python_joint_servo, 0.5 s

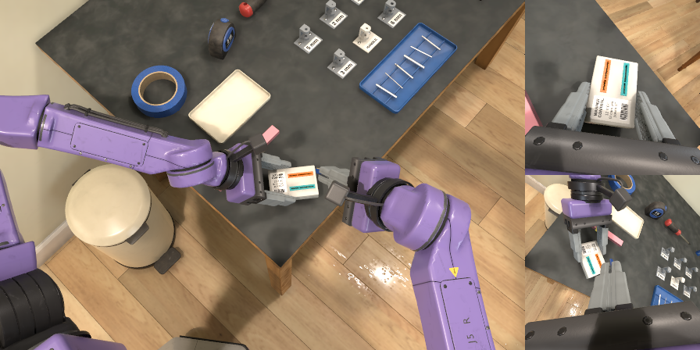R joints 101 12 89 71 113 65 -112, 540 151 188, -5 75 -66, 60 55 58, 1. L joints 137 75 26 129 53 30 27, 511 232 31, 62 -39 -68, -53 -85 0, 60. Torso joints 631. Camera 314 -30 910, 18 32 -93, 79 -61 -5
right.servo_j([1.755, 0.207, 1.545, 1.239, 1.972, 1.133, -1.947])
right.gripper.move(0.001)
left.servo_j([2.396, 1.318, 0.456, 2.247, 0.928, 0.531, 0.473])
left.gripper.move(0.060)
torso.move(0.631)

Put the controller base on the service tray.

right.servo_j([1.755, 0.207, 1.545, 1.240, 1.971, 1.133, -1.947])
right.gripper.move(0.000)
left.servo_j([2.589, 1.293, 0.462, 2.320, 0.919, 0.699, 0.314])
left.gripper.move(0.049)
